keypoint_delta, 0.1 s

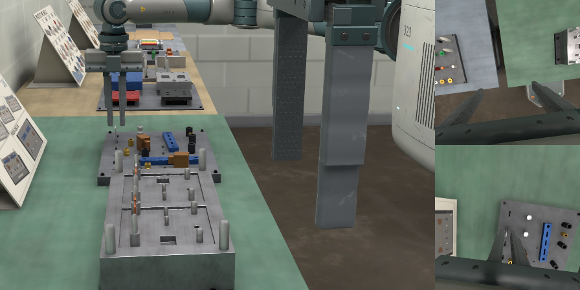R -232 382 1431, 0 100 0, 99 0 11, 16. L 70 157 445, 0 100 0, -12 0 99, 128. Base. Camera 435, 0 29 96, 100 -1 0

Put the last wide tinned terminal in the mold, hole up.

R499516500500500500500500500 L500500500 B500500500
